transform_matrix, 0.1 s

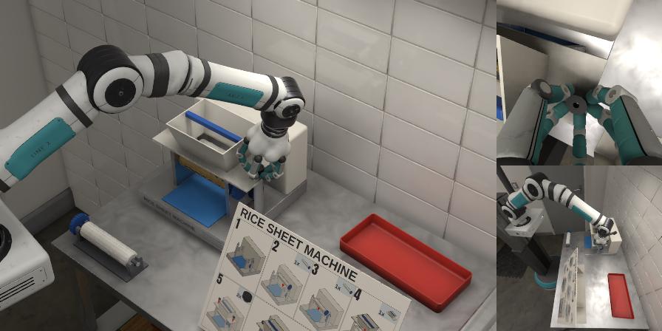R 718 -45 187, -6 30 -95, -49 -84 -23, 23, tips 0 -24 148, 20 1 146, 11 14 145, -10 14 144, -20 -8 147. Base. Camera -194 -1189 1438, 47 60 -65, 78 -63 -3
matrix: 0.868 -0.494 -0.059 0.718 -0.456 -0.837 0.302 -0.045 -0.198 -0.235 -0.952 0.187; gripper: 0.023; thumb: 0.000 -0.024 0.148; index: 0.020 0.001 0.146; middle: 0.011 0.014 0.145; ring: -0.010 0.014 0.144; little: -0.020 -0.008 0.147
base: 0.000 0.000 0.000

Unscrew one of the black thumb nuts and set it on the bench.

matrix: 0.997 -0.056 -0.054 0.719 -0.036 -0.948 0.316 -0.042 -0.069 -0.314 -0.947 0.187; gripper: 0.009; thumb: 0.000 -0.014 0.142; index: 0.008 -0.002 0.140; middle: 0.006 0.008 0.141; ring: -0.006 0.011 0.142; little: -0.009 0.000 0.140
